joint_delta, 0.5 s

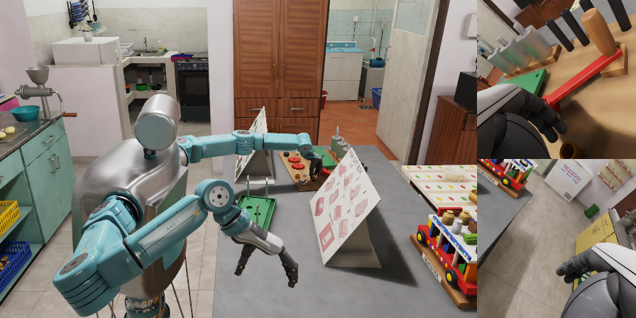R joints 129 70 -90 112 85 -84 43, 493 -330 282, 0 0 -100, 100 0 0, 96, tips 15 -12 123, 21 106 124, 4 106 125. L joints 88 54 -81 33 58 -59 53, 582 682 41, 0 0 -100, -43 -90 0, 34, tips 15 -23 125, 24 -71 125, 6 -71 125. Torso joints 264. Base. Camera 582 -984 854, -20 89 -41, 98 22 -1

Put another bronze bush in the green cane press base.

Rt500500500i500500500m500500500 L487494503489501513501494t500495499i500503500m500503500 B500500500
